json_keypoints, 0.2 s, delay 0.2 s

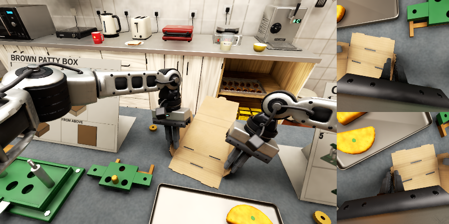R 399 -142 38, -17 32 -93, 35 90 24, 9. L 465 27 37, -34 -12 -93, 35 91 -24, 12. Base. Camera 126 9 429, 79 8 -61, 10 -99 0
{"right": {"points": [420.1, -180.3, 149.7, 394.3, -155.1, 34.3, 404.5, -128.9, 41.4]}, "left": {"points": [505.9, 41.0, 149.1, 470.6, 41.0, 33.4, 459.5, 12.3, 41.1]}, "base": [0.0, 0.0, 0.000]}

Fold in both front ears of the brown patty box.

{"right": {"points": [417.5, -178.0, 147.8, 389.0, -148.4, 34.6, 396.1, -130.1, 39.4]}, "left": {"points": [502.2, 41.2, 147.2, 460.7, 38.1, 34.2, 453.7, 20.0, 39.0]}, "base": [0.1, 0.0, 0.000]}
